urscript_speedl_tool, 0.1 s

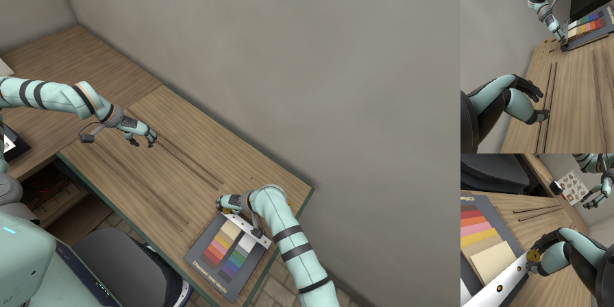R 69 679 192, 1 100 -1, -93 1 37, 19, tips 12 25 104, 20 57 105, 5 56 105. L -211 578 366, 0 100 0, -99 0 -12, 25, tips 13 -21 104, 20 -58 105, 5 -58 105. Base. Camera 1599, 10 85 51, 99 -11 0

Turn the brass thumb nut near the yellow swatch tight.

speedl(in_tool([0.003, -0.006, 0.000, 0.03, -0.01, 2.08]), a=5) # right
rq_move(244) # right
set_thumb([0.000, 0.000, 0.000]) # right
set_index([-0.003, -0.012, -0.004]) # right
set_middle([0.000, 0.000, 0.000]) # right
speedl(in_tool([0.000, 0.000, 0.000, 0.00, 0.00, 0.00]), a=5) # left
rq_move(176) # left
set_thumb([0.000, 0.000, 0.000]) # left
set_index([0.000, 0.000, 0.000]) # left
set_middle([0.000, 0.000, 0.000]) # left
set_base([0.000, 0.000, 0.00])
